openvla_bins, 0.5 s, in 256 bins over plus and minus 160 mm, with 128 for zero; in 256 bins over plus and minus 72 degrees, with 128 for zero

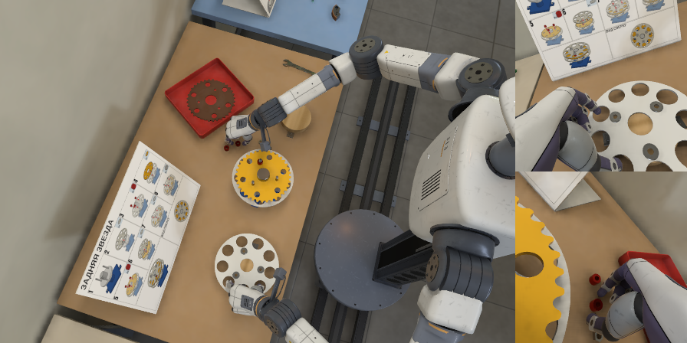R -67 -99 1427, -3 34 94, -100 -2 -3, 16, tips 15 25 124, 15 68 125, 7 43 74, -10 40 66, -21 39 59. L -38 334 1225, 0 1 100, 99 13 -1, 49, tips 15 -3 124, 15 -90 125, 6 -43 74, -10 -40 66, -22 -39 59. Base. Camera 1321, 4 -35 -94

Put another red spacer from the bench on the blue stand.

128 128 128 128 128 128 14 127 134 128 129 121 128 128 128 128 128 128 128 128 128 128 128 128 128 128 128 128 129 128 128 128 128 128 128 128 128 128 128 128 128 128 128 128 128 128 128
